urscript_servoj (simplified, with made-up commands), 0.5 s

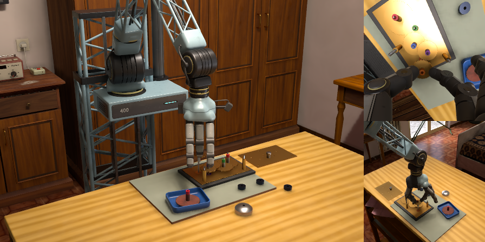R joints 7 24 10 113 -6 43 35, 647 18 107, 1 0 -100, 88 -47 1, 17, tips 0 -22 176, 30 94 176, 0 18 178, -30 95 177. Torso joints 469. Camera 1800 -636 699, -83 43 -35, 46 89 -1
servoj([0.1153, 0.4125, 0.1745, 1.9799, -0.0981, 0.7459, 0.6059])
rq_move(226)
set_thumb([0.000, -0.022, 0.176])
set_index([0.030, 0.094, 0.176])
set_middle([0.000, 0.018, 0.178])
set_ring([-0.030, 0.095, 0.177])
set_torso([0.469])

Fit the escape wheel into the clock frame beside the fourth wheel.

servoj([0.1054, 0.4598, 0.1629, 1.9975, -0.1093, 0.6811, 0.6149])
rq_move(251)
set_thumb([0.000, -0.015, 0.173])
set_middle([0.000, 0.008, 0.174])
set_ring([-0.030, 0.094, 0.177])
